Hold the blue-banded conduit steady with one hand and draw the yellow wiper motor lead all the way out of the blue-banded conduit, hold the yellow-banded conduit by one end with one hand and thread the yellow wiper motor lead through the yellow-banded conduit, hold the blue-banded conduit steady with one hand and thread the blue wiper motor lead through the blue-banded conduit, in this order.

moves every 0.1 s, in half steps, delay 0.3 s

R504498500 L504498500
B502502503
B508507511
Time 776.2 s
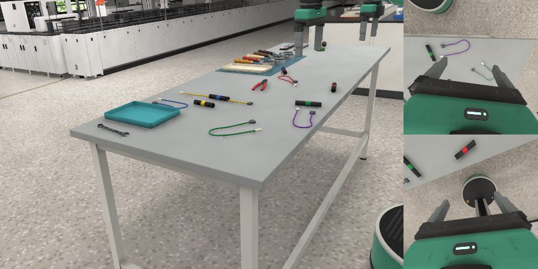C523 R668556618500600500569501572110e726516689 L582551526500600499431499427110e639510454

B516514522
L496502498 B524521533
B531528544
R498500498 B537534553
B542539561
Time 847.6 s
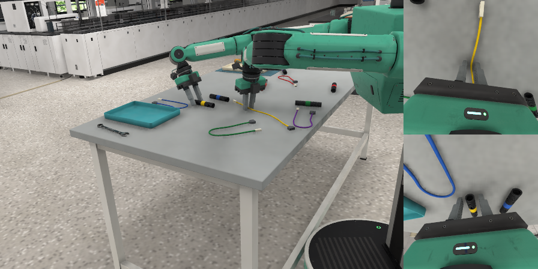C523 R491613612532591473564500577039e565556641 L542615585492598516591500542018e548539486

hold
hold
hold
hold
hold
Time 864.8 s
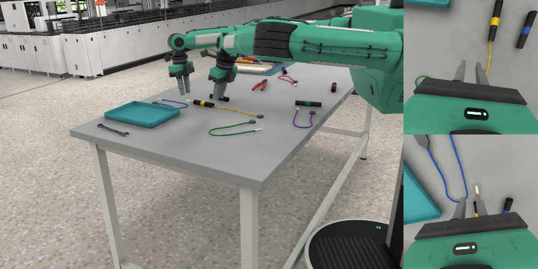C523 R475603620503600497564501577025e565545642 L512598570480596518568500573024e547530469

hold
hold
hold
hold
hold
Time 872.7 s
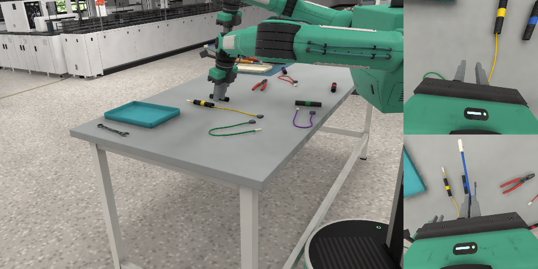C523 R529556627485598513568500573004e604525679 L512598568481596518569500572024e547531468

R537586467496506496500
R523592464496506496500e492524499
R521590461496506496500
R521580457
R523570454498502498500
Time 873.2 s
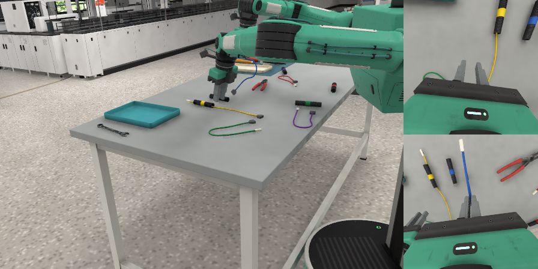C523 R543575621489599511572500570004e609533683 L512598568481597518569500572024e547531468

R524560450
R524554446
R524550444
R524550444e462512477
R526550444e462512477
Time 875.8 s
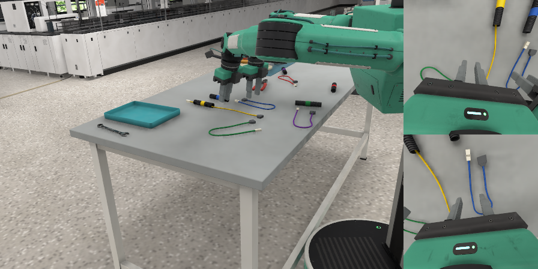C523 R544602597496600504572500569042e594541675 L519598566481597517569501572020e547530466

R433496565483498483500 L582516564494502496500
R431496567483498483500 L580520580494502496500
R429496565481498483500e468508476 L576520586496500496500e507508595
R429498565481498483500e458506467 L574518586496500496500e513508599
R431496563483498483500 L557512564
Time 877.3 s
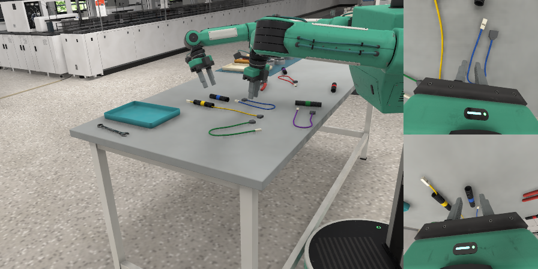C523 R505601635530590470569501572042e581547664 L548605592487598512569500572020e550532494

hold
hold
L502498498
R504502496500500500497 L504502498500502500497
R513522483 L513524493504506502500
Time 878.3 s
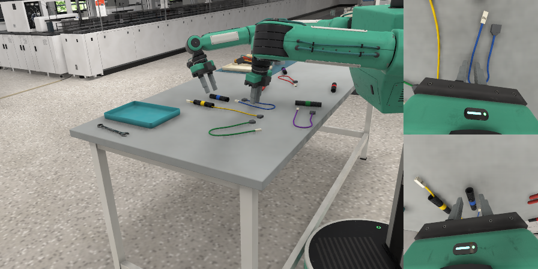C523 R508609630530591470569500572039e582551665 L550613591486598515574500568017e549535492

hold
R502498498500500500461 L502504498500500500483
hold
hold
hold
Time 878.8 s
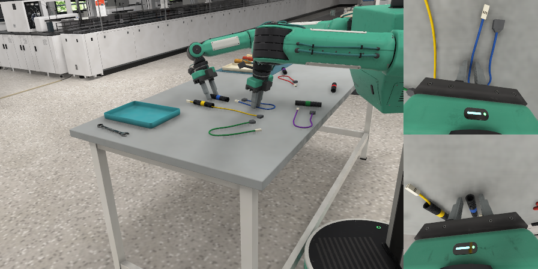C523 R508613630530590470569500572035e582553665 L549615590485598515574501568004e549536492

hold
hold
hold
R504498500
R504498502
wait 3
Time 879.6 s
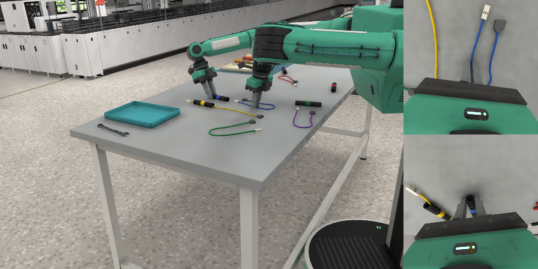C523 R508613631530590470569501572021e582553665 L549615590485598515574501568004e549536493

L502490502502500498500
L498480502504498500500
L492480499510492507500
L492488497515484515500
L492496497517480519500
L492500497517482517500
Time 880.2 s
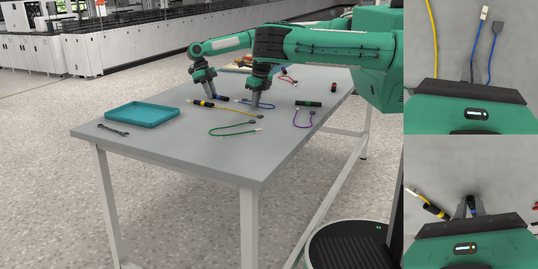C523 R508613631530590470569501572021e582553665 L549613591484597516573500568004e549535491

L496502498509490511500
L498500498504496504500
hold
L502498498
hold
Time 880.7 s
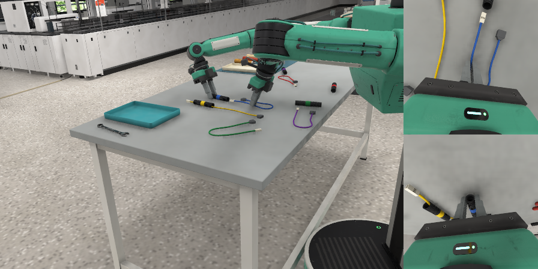C523 R508613631530590470569500572021e582553665 L547612591470592525564500577004e549533489

hold
hold
hold
L504498498
hold
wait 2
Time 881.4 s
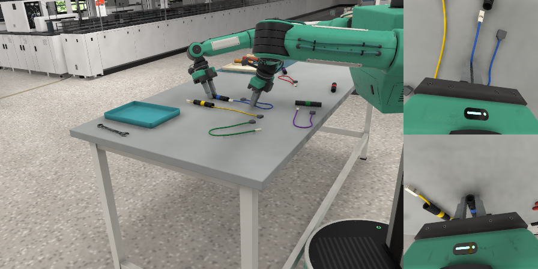C523 R508613631530590470569500572021e582553665 L547612591470592525563500577004e549533489

L500500506500504500500
L499500510500506500500
L499500508
L502498502502502502500
L502498498
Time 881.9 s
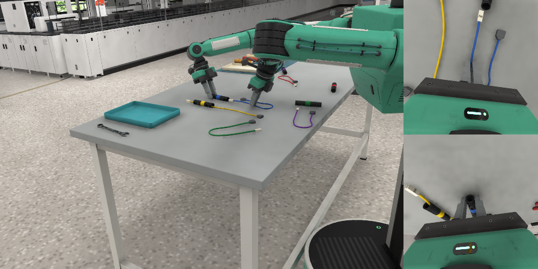C523 R508613631530590470569500572021e582553665 L547612592471592525565500576004e549534490

hold
hold
hold
L498500504
L493500508500498500500
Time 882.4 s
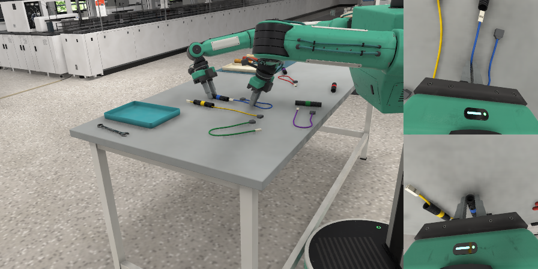C523 R508613631530590470569500572021e582553665 L547612593470592526566500575004e549534490

L491500509
L489498509
L489498509
L491498509
L496498506
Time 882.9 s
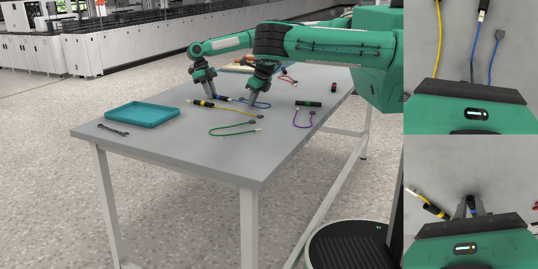C523 R508613631530590470569501572021e582553665 L545613595470592526565500576004e549535492

hold
L500498498500500500500
hold
L500498500
L496496506
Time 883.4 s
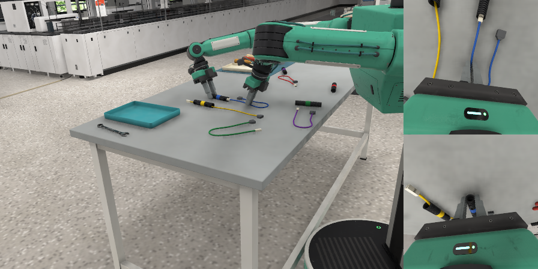C523 R508613631530590470569500572021e582553665 L543613596470592526565500576004e549535493

L489496511
L485498513
L485498513
L491498507
hold
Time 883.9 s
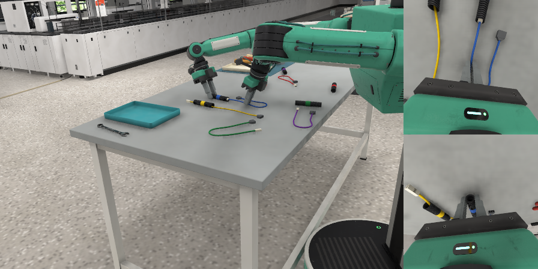C523 R508613631530590470569501572021e582553665 L541613599470592525565500576004e550536495

hold
L502498498
L500498500
L496498506
L489498509
L485498513
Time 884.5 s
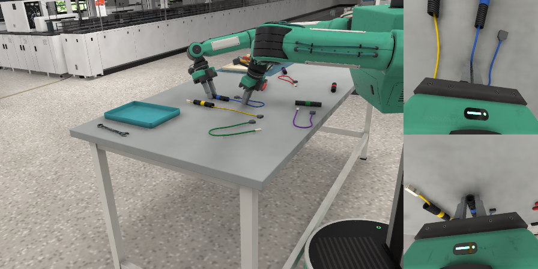C523 R508613631530590470569500572021e582553665 L540613600470592525565500576004e550536496

L485498513
hold
L500498502
hold
hold
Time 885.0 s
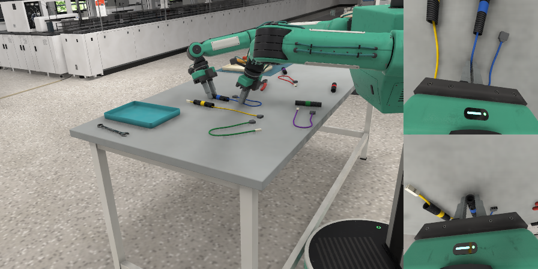C523 R508613631530590470569500572021e582553665 L536613603470592525565500576004e551538499

hold
L496498504
L487498511
L485498517
L487498515
L491496507
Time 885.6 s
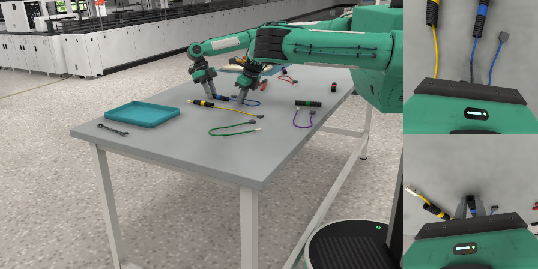C523 R508613631530590470569501572021e582553665 L535613604470592525565500576004e551538500

hold
hold
L502498498
hold
L500498500
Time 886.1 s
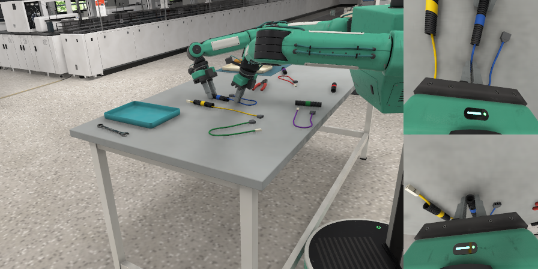C523 R508613631530590470569500572021e582553665 L533613607470592525565500576004e552539502

L496498506500498500500
L489498511
L485498515
L487498513
hold
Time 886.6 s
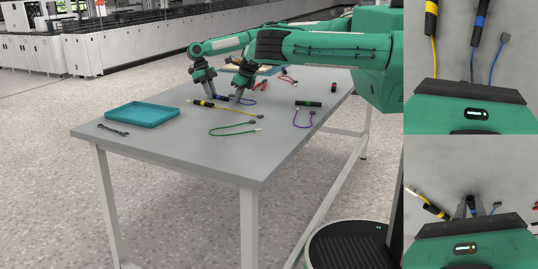C523 R508613631530590470569500572021e582553665 L531613608470592525565500576004e552540504

L500498500
hold
hold
L496498504
L489498509
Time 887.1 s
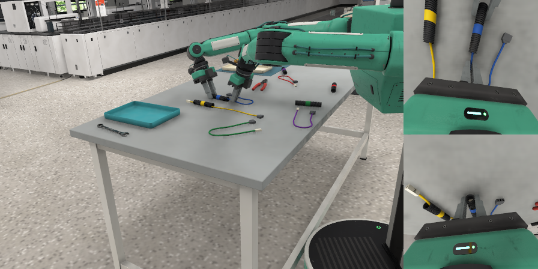C523 R508613631530590470569500572021e582553665 L529613610470592525565500576004e553540505

L487498511
L487498509502502500500
L494496506
hold
hold
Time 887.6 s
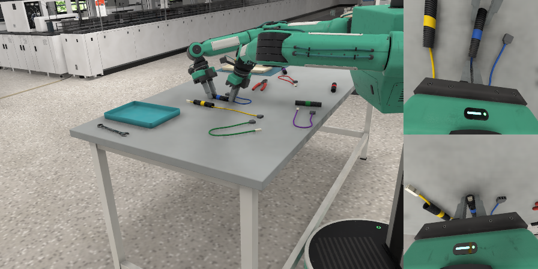C523 R508613631530590470569501572021e582553665 L527613612470592525565500576004e554542508

hold
hold
L500498498500500500520
hold
L502498498
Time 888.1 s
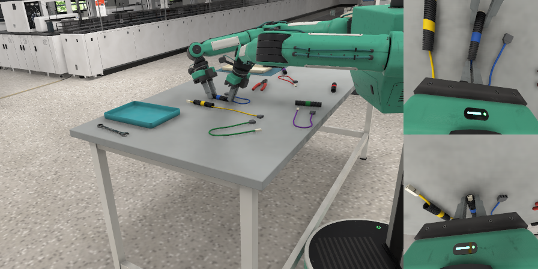C523 R508613631530590470569500572021e582553665 L526613613470592526565500576004e554542508

hold
L506494494
L517482483498502500500e497484488
L530472468496504498500e494470477
Re492494495 L543478457494506496500e488478467
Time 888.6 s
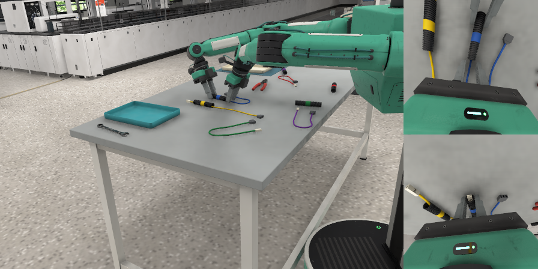C523 R508613631530590470569501572021e582553665 L526613613471592526565500576024e553542507

L543490457494508494500e489492463
L528498472e493498481
L511500489
hold
hold
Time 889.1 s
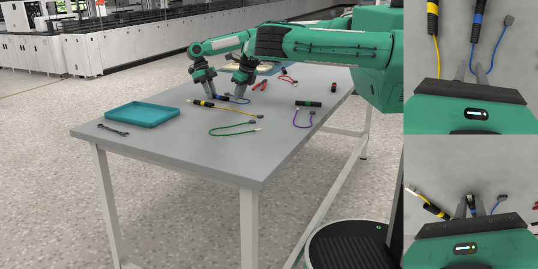C523 R508613631530590470569500572021e582551665 L535609604475594524569500572024e551536500

hold
L502500498498484498494
L502504498498468496500
L504506498496462496500
L504508498496464496500
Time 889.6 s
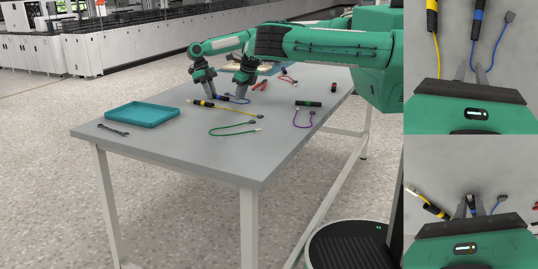C523 R508613631530590470569500572021e582551665 L535609604474594522566500575023e551536501

L502518498498478498500
L502530498500492500500
L500522496
L502508498
L502504498
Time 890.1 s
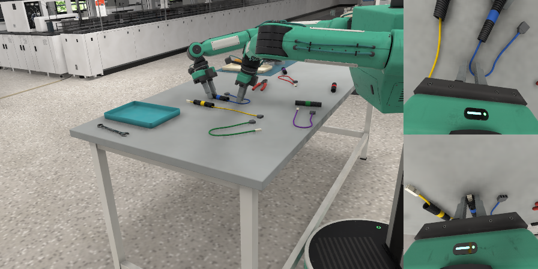C523 R508613631530590470569501572021e582551665 L535614604472595514547500588018e553538506

L502504498500500500482
hold
hold
hold
hold
hold
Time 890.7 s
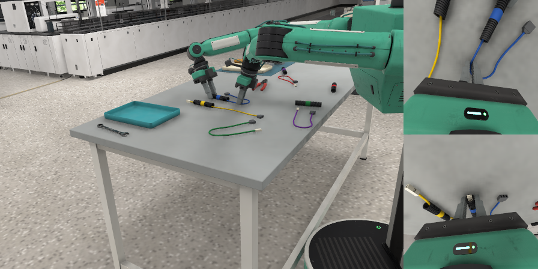C523 R508613630530590470569500572021e582551665 L535614604472595514546501589004e553538506

hold
hold
L506498506
L503492508
L499490510
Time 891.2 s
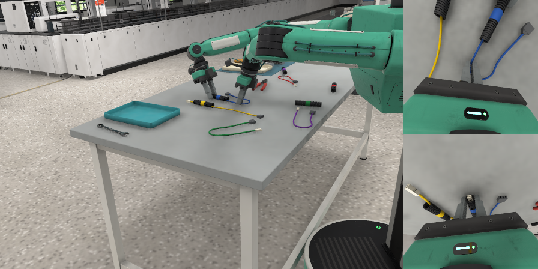C523 R508613631530590470569501572021e582551665 L535614604472595513546501589004e553538506

L493488510
L491492509
L489494509
L494498506
hold
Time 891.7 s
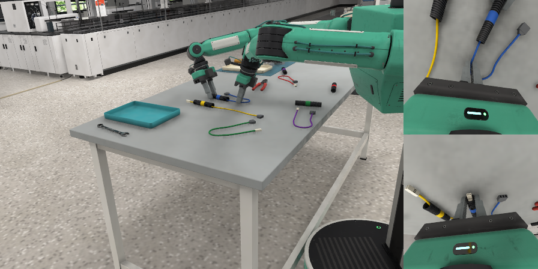C523 R508613631530590470569501572021e582551665 L534613607472595514546500589004e554538508

hold
hold
hold
L500496498
L494496504
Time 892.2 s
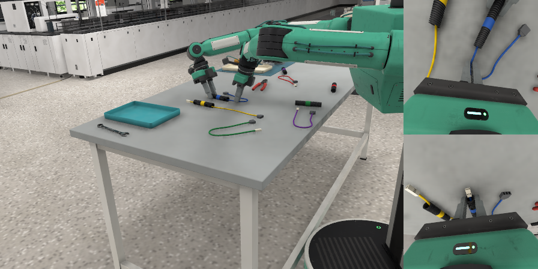C523 R508613631530590470569501572021e582551665 L532613608472595514546500589004e554539509

L487498511
L485500513
L485498513
L483496513
L483498513
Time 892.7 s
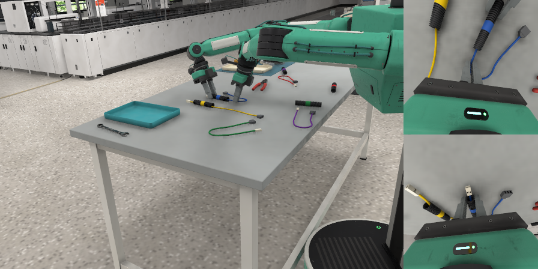C523 R508613631530590470569500572021e582551665 L530613609472595514546500589004e555540511

L491498507
hold
hold
hold
R502498498502500500516 L502498498500500500516
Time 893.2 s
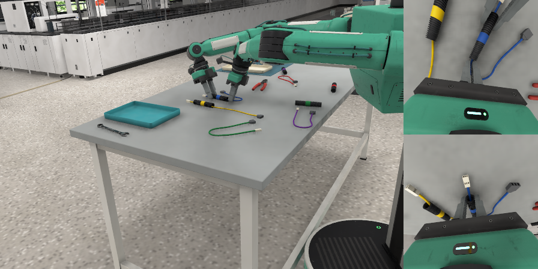C523 R508613631530590470569501572021e582551665 L527613613472595514546500589004e557541514

hold
hold
hold
R504478498 L504478494
R504444500 L509440487
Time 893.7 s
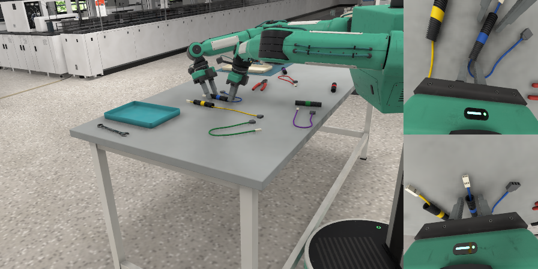C523 R508613631530591471569500572037e582551665 L527613613472595514546500589020e557541514

R503416510 L516414473
R504412522 L521412457
R505418536 L522420443
R505424546 L521424437
R504426552e502468500 L521426435
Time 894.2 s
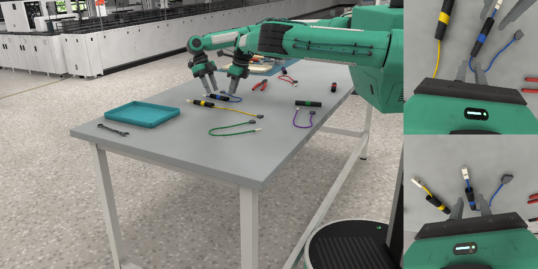C523 R508602633530591471569500572037e583546666 L529601609472595514546500589020e555532508

R506426553e504468500 L523428434
R507440541e500476498 L520444445
R505468518 L510470471
hold
hold
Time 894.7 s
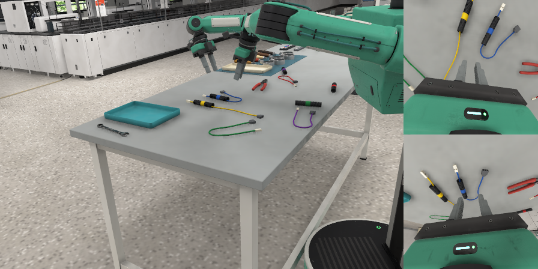C523 R509582645530591470570500572037e586538668 L534582593472595514546500589020e552519491

hold
hold
R504496496
R504496494 L502496496
hold
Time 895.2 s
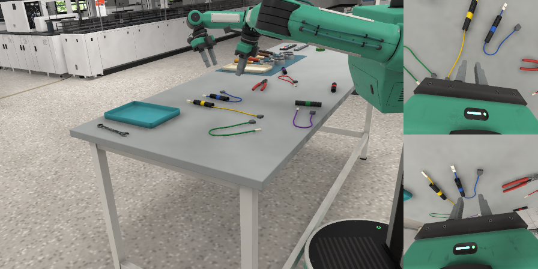C523 R509581647531591471569500572037e586538668 L534580592472595514546500589020e552519491

hold
hold
hold
hold
hold
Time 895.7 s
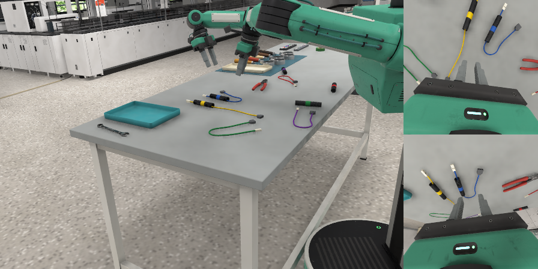C523 R510581646530591471569500572037e586538668 L534580592472595514546500589020e552519491

hold
hold
hold
hold
hold
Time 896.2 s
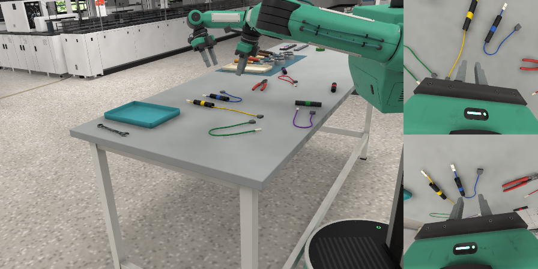C523 R510581646530591471569500572037e586538668 L534580591472595514546500589020e552519491

done
